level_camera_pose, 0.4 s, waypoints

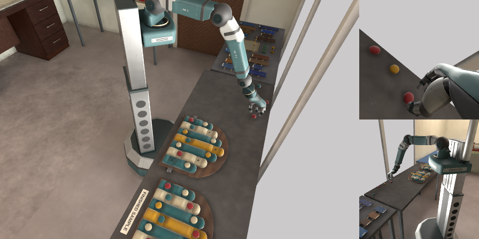R 470 957 928, 0 100 0, 89 0 -45, 23, tips 15 21 124, 15 73 125, 6 44 74. Base. Camera 997, 2 74 67, 100 -2 0
R617739482500600500589500455023t500500500i500500500m500500500 B500500500

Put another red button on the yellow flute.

R617745482500600500589500455016t500505500i500494500
